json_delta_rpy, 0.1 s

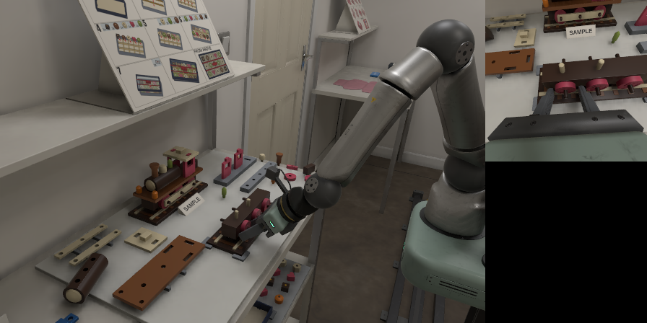R 484 340 46, 71 0 -70, 0 -100 0, 49. Base. Camera 167 1047 591, 40 -81 -43, -89 -46 4

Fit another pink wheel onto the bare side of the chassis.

{}
